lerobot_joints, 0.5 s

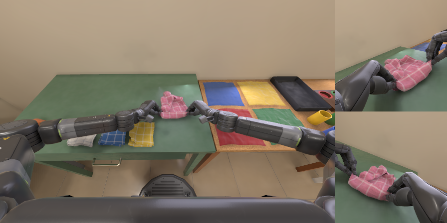R joints 55 57 -86 116 3 -31 96, 464 -118 892, 23 47 -85, 93 16 34, 0, tips 15 42 125, 21 53 126, 4 49 125, -12 47 122, -28 49 109. L joints 60 46 -91 115 1 -40 100, 465 50 892, 22 -47 -86, -93 17 -34, 0, tips 14 -43 125, 21 -55 127, 3 -49 125, -12 -47 121, -28 -49 109. Torso joints 333. Base. Head 0 52. Camera 74 0 1417, 60 0 -80, 0 -100 0
{"right_j1.pos": 55.0, "right_j2.pos": 57.2, "right_j3.pos": -85.7, "right_j4.pos": 116.2, "right_j5.pos": 2.7, "right_j6.pos": -31.0, "right_j7.pos": 95.8, "right_grip.pos": 0, "right_thumb_x.pos": 14.7, "right_thumb_y.pos": 42.0, "right_thumb_z.pos": 125.1, "right_index_x.pos": 21.0, "right_index_y.pos": 53.3, "right_index_z.pos": 126.5, "right_middle_x.pos": 3.6, "right_middle_y.pos": 49.4, "right_middle_z.pos": 124.9, "right_ring_x.pos": -12.4, "right_ring_y.pos": 47.3, "right_ring_z.pos": 122.1, "right_little_x.pos": -27.8, "right_little_y.pos": 49.0, "right_little_z.pos": 109.1, "left_j1.pos": 59.8, "left_j2.pos": 46.3, "left_j3.pos": -90.9, "left_j4.pos": 114.9, "left_j5.pos": 1.3, "left_j6.pos": -40.3, "left_j7.pos": 99.7, "left_grip.pos": 0, "left_thumb_x.pos": 14.2, "left_thumb_y.pos": -43.5, "left_thumb_z.pos": 124.9, "left_index_x.pos": 20.9, "left_index_y.pos": -54.7, "left_index_z.pos": 126.9, "left_middle_x.pos": 3.5, "left_middle_y.pos": -49.0, "left_middle_z.pos": 125.4, "left_ring_x.pos": -12.4, "left_ring_y.pos": -47.1, "left_ring_z.pos": 121.3, "left_little_x.pos": -28.1, "left_little_y.pos": -49.2, "left_little_z.pos": 109.3, "t1.pos": 333.1, "forward.pos": 0.0, "left.pos": 0.0, "turn_left.pos": 0.0, "pan.pos": 0.0, "tilt.pos": 51.9}

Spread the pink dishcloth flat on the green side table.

{"right_j1.pos": 55.0, "right_j2.pos": 57.2, "right_j3.pos": -85.6, "right_j4.pos": 116.2, "right_j5.pos": 2.7, "right_j6.pos": -31.0, "right_j7.pos": 95.9, "right_grip.pos": 0, "right_thumb_x.pos": 19.2, "right_thumb_y.pos": 73.6, "right_thumb_z.pos": 109.7, "right_index_x.pos": 19.5, "right_index_y.pos": 32.9, "right_index_z.pos": 117.8, "right_middle_x.pos": 4.9, "right_middle_y.pos": 42.1, "right_middle_z.pos": 121.3, "right_ring_x.pos": -12.4, "right_ring_y.pos": 47.2, "right_ring_z.pos": 122.1, "right_little_x.pos": -27.7, "right_little_y.pos": 49.9, "right_little_z.pos": 109.1, "left_j1.pos": 69.2, "left_j2.pos": 45.8, "left_j3.pos": -94.8, "left_j4.pos": 117.2, "left_j5.pos": 17.5, "left_j6.pos": -47.7, "left_j7.pos": 92.0, "left_grip.pos": 38, "left_thumb_x.pos": 15.1, "left_thumb_y.pos": -20.9, "left_thumb_z.pos": 123.9, "left_index_x.pos": 20.7, "left_index_y.pos": -73.2, "left_index_z.pos": 124.3, "left_middle_x.pos": 3.6, "left_middle_y.pos": -71.8, "left_middle_z.pos": 125.3, "left_ring_x.pos": -12.0, "left_ring_y.pos": -71.2, "left_ring_z.pos": 121.1, "left_little_x.pos": -27.1, "left_little_y.pos": -73.6, "left_little_z.pos": 109.4, "t1.pos": 333.1, "forward.pos": 0.2, "left.pos": 0.0, "turn_left.pos": 0.0, "pan.pos": -0.1, "tilt.pos": 51.9}
